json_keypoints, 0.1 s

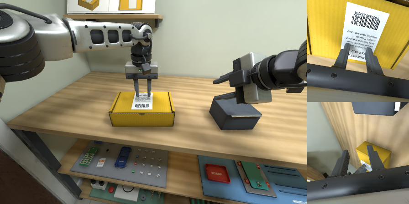R 467 -204 956, 71 28 -64, -67 0 -74, 40. L 555 40 891, 3 0 -100, 0 100 0, 35. Base. Head 0 34. Camera 129 0 1137, 83 0 -56, 0 -100 0
{"right": {"points": [381.0, -237.6, 1033.8, 486.7, -204.3, 978.7, 446.3, -204.4, 934.1]}, "left": {"points": [551.4, 39.6, 1011.2, 555.2, 67.1, 891.3, 555.4, 12.5, 891.2]}, "base": [0.0, 0.0, 0.000], "head": [-0.001, 0.594]}

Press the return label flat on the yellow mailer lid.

{"right": {"points": [380.6, -236.8, 1034.3, 486.3, -203.6, 979.3, 446.0, -203.7, 934.7]}, "left": {"points": [526.3, 40.8, 1008.2, 530.2, 68.1, 888.3, 530.3, 13.5, 888.3]}, "base": [0.1, 0.1, 0.000]}
